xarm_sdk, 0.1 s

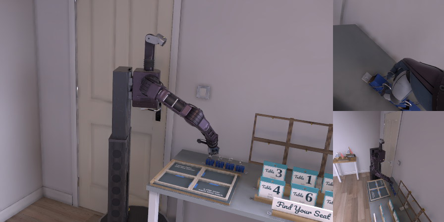R 478 -40 50, 0 0 -100, 37 93 0, 3, tips 15 26 90, 16 47 90, 5 37 57, -8 34 51, -17 33 46. Base. Camera 170 -1879 838, 0 97 -26, 100 1 6
arm.set_servo_cartesian([478.1, -40.1, 49.7, -179.9, -0.1, 158.6])
arm.set_gripper_position(36)
arm.move_thumb(14.5, 25.7, 89.7)
arm.move_index(16.2, 46.9, 90.0)
arm.move_middle(5.1, 36.6, 56.8)
arm.move_ring(-8.0, 33.8, 51.3)
arm.move_little(-17.2, 32.8, 46.4)
base.move(0.0, 0.0, 0.0)

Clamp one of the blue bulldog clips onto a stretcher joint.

arm.set_servo_cartesian([477.8, -40.4, 51.7, -180.0, -0.1, 158.6])
arm.set_gripper_position(27)
arm.move_thumb(14.5, 25.2, 89.4)
arm.move_index(16.2, 44.9, 90.0)
arm.move_middle(5.1, 36.6, 55.3)
arm.move_ring(-8.1, 33.9, 49.8)
arm.move_little(-17.1, 32.8, 44.8)
base.move(-0.1, 0.1, 0.0)
